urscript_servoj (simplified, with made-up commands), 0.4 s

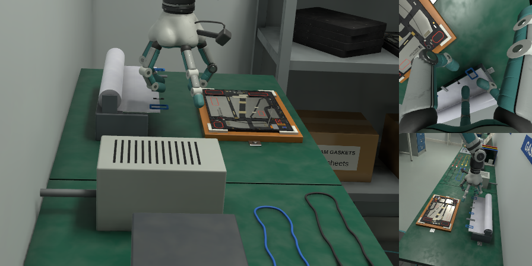R joints -30 66 75 0 39 21, 603 309 97, 0 0 -100, 99 15 0, 47, tips 0 -33 134, 113 -37 129, 18 25 132, -18 25 132, -112 -37 129. Torso joints 866. Base. Camera 503 1506 488, 4 -93 -37, -100 -6 6
servoj([-0.5155, 1.1523, 1.3104, 0.0028, 0.6773, 0.3628])
rq_move(179)
set_thumb([0.000, -0.033, 0.134])
set_index([0.113, -0.037, 0.129])
set_middle([0.018, 0.025, 0.132])
set_ring([-0.018, 0.025, 0.132])
set_little([-0.112, -0.037, 0.129])
set_torso([0.866])
set_base([0.000, 0.000, 0.0000])

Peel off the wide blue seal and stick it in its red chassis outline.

servoj([-0.5112, 1.2073, 1.2531, 0.0043, 0.6794, 0.3655])
rq_move(178)
set_thumb([0.000, -0.032, 0.133])
set_index([0.113, -0.037, 0.130])
set_middle([0.019, 0.026, 0.132])
set_ring([-0.019, 0.026, 0.132])
set_little([-0.113, -0.037, 0.130])
set_base([0.000, 0.000, 0.0001])
